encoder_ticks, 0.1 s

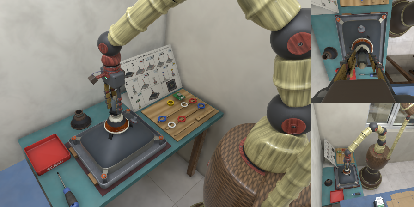R joints -14 19 29 86 0 46 114, 615 151 247, 0 0 -100, -98 18 0, 44. Torso joints 227. Base. Camera 81 609 834, 45 -63 -63, -79 -61 5
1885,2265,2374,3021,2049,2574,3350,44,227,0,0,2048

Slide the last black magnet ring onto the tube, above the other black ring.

1885,2270,2378,3021,2052,2565,3347,54,228,0,0,2048
